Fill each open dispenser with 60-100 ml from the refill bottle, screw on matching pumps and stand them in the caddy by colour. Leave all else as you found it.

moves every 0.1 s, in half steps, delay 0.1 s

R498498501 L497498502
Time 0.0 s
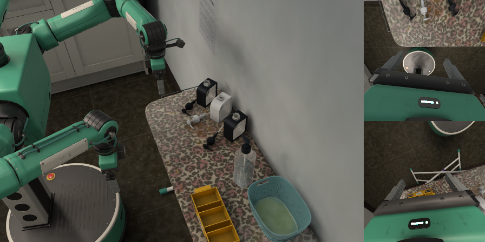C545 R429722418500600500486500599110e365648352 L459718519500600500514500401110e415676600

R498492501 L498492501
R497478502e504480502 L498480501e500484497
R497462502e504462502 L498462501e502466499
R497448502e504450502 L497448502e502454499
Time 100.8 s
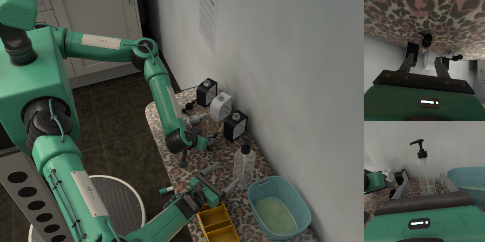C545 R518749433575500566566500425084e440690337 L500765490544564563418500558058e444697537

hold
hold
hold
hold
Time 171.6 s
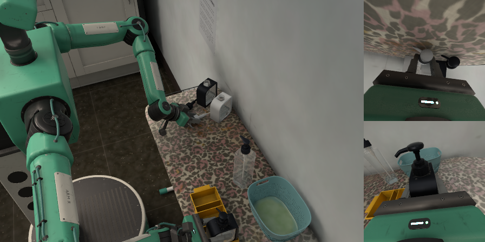C545 R513759388594521527528500404050e420679327 L492781531566564539450500587031e429704589

hold
hold
R497508500499500498500 L493486498497500502500
R497520500 L485470494496500505500
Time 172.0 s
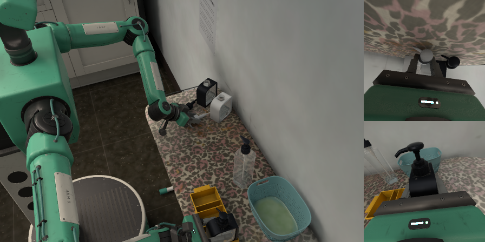C545 R513759388594521527528500404050e420679327 L492781531566564539450500587031e429704589

R497526500 L474444489493500510500
R497526500 L466424488489496516500e498456521
R498520501 L463416498484490522500e493450530
R498512501500500500511 L467420512478482527500e485456536
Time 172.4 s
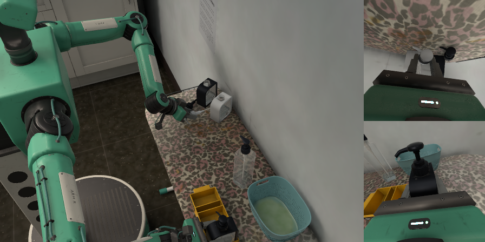C545 R513765387594521527528500404050e424682328 L487770529561571535449501586031e429698592

R498504501 L472424533468472531500e470466553
R496500501 L478424547460462537500e460472560
R483496498 L480426553457458540500e458476557
R464490492 L481426554456456541500
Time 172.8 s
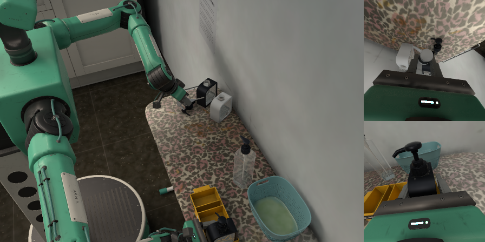C545 R513767387594521527528500404061e425683329 L481755534538589527433506574031e423690603

R435486484 L480428553453456538500
R414480482 L480426550451454532500
R411476504e456478485 L478428547448454527500
R420474537502500499500 L478428541447454522500
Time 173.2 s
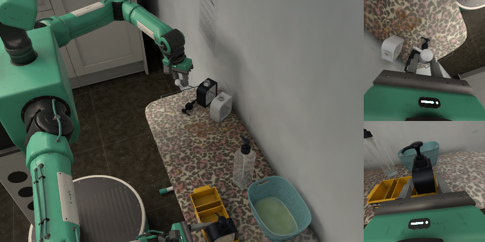C545 R499764384594521527528500404061e416677325 L477737546506600497410507542031e409688617

R441474572 L479430538446454518500
R461478594 L480428537446452515500
R475480606500498500500 L482430536444452512500
R482482609500496500515 L482430533446454508500
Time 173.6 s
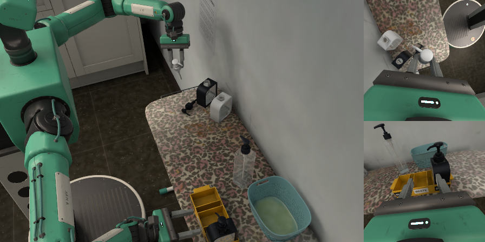C545 R488760397594521527528500404061e418678326 L473724553501593464401506511031e397690625

R490486610499492498500 L485444526456462505500
R500490613499490498500e582552539 L489460518471474504500
R511496612500488500500e585550546 L494480509485488504500
R518498611500486500500e585546554 L497492502496496501500
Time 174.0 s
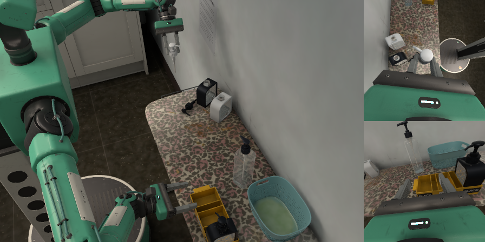C545 R486758421593521531532499405076e432688332 L470713559512578438402500482031e383693631

R520500610500484500500e579546558
R520500610500484497500e578542561
R522500609499484498500e575536566
R523500610500484500500
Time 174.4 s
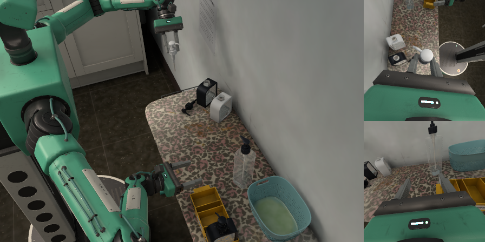C545 R490758444589520541542500409076e449698344 L470712559513576437402500480031e382693632

R523500610500484500500
R522502609500484500500
R522500609500484500500e560520580
R522500609500484500500e558514584
